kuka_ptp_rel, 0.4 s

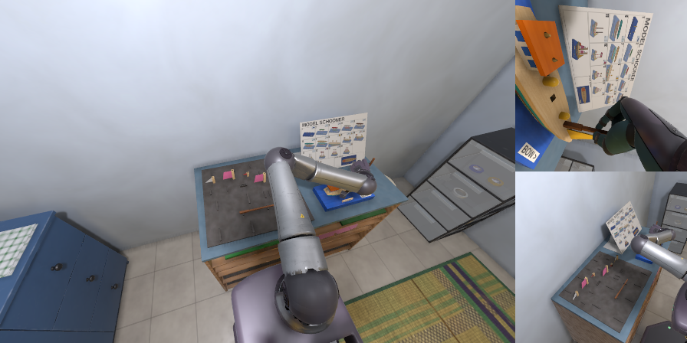R joints 9 80 -71 100 158 57 -162, 452 -527 155, 7 -82 -57, 100 3 8, 0, tips 16 39 124, 17 55 125, 7 45 63, -10 43 56, -22 41 51. Torso joints 725. Base. Head -16 47. Camera 36 130 811, 64 -19 -74, -27 -96 0

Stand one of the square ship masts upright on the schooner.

PTP_REL {A1 -0.59, A2 3.88, A3 -1.41, A4 -0.34, A5 2.48, A6 0.98, A7 2.06}
